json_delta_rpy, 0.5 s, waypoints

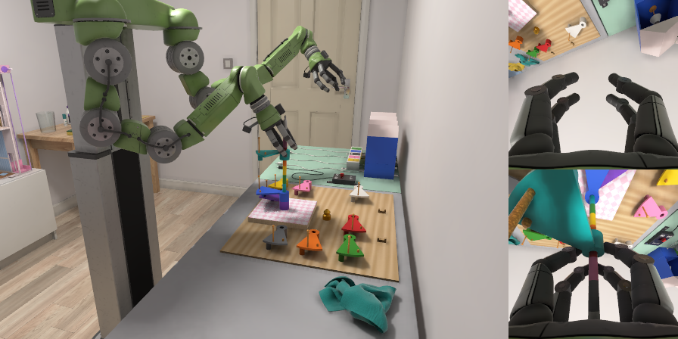R 495 85 1011, 53 13 -84, -24 97 0, 23, tips 18 -19 146, 18 20 146, -18 5 146, -18 -4 146. L 578 465 1171, 61 -35 -71, 50 87 0, 43, tips 18 30 147, 18 -29 146, -18 -30 147, -18 30 146. Base. Camera 762 -994 1310, -32 89 -31, 94 33 -1

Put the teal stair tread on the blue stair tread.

{"right": {"position": {"x": -0.1, "y": -2.8, "z": -75.5}, "rotation": {"roll": -0.2, "pitch": -0.4, "yaw": -9.8}, "grip": 0.07, "thumb": {"thumb_x": 0.0, "thumb_y": 23.0, "thumb_z": -10.5}, "index": {"index_x": 0.0, "index_y": -32.8, "index_z": -15.9}, "middle": {"middle_x": 0.0, "middle_y": -29.4, "middle_z": -19.4}, "ring": {"ring_x": 0.0, "ring_y": 30.5, "ring_z": -20.6}}, "left": {"position": {"x": 0.2, "y": 0.0, "z": -0.1}, "rotation": {"roll": -0.1, "pitch": -0.1, "yaw": 0.0}, "index": {"index_x": 0.0, "index_y": 0.0, "index_z": 0.3}, "middle": {"middle_x": 0.0, "middle_y": 0.2, "middle_z": 0.3}, "ring": {"ring_x": 0.0, "ring_y": 0.0, "ring_z": 0.3}}, "base": {"forward": 0.1, "left": -0.1, "turn_left": 0.0}}
